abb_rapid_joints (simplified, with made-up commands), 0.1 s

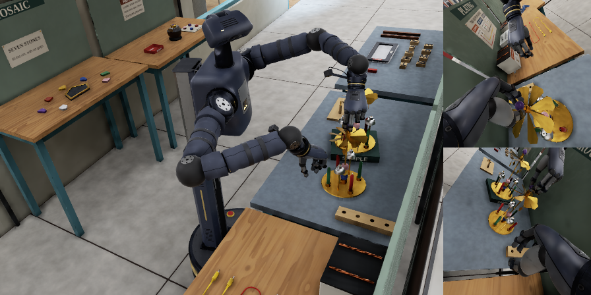R joints 52 89 -43 121 106 -63 -20, 419 -319 224, 0 0 -100, 64 77 0, 23, tips 15 27 125, 23 66 126, 6 65 125, -10 41 65, -22 39 59. L joints 106 10 -97 72 126 -58 -34, 533 -109 280, 1 0 -100, 1 100 0, 13, tips 15 -32 124, 24 -60 126, 7 -60 125, -10 -43 56, -22 -42 51. Torso joints 725. Base. Camera 503 -1385 1103, -28 76 -58, 96 27 -11
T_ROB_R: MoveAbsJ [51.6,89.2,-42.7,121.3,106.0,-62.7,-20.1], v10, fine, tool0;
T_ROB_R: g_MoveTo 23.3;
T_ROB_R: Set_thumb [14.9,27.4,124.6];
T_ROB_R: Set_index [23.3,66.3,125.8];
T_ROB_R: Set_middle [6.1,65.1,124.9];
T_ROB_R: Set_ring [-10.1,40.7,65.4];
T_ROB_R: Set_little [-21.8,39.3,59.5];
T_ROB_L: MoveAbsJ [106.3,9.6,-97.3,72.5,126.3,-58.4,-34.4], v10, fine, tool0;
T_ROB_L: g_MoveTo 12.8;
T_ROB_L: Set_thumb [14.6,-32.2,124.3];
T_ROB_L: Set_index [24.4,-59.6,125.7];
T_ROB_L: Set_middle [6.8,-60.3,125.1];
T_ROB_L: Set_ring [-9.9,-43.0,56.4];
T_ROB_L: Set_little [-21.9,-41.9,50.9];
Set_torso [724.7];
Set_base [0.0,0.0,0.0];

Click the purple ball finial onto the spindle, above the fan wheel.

T_ROB_R: MoveAbsJ [51.6,88.9,-42.6,120.9,105.9,-63.1,-20.1], v20, fine, tool0;
T_ROB_R: g_MoveTo 23.5;
T_ROB_R: Set_thumb [15.1,26.8,124.5];
T_ROB_R: Set_index [23.4,66.2,125.8];
T_ROB_R: Set_middle [6.1,64.7,124.9];
T_ROB_R: Set_ring [-10.2,40.8,65.6];
T_ROB_R: Set_little [-21.0,39.3,58.8];
T_ROB_L: MoveAbsJ [105.4,9.4,-97.7,72.2,125.9,-58.3,-34.7], v60, fine, tool0;
T_ROB_L: g_MoveTo 0.4;
T_ROB_L: Set_thumb [18.1,-55.5,115.5];
T_ROB_L: Set_index [21.5,-46.2,120.7];
T_ROB_L: Set_middle [6.1,-49.7,120.9];
T_ROB_L: Set_ring [-10.0,-43.1,56.5];
T_ROB_L: Set_little [-21.6,-41.9,50.9];
Set_base [-0.1,0.0,0.0];
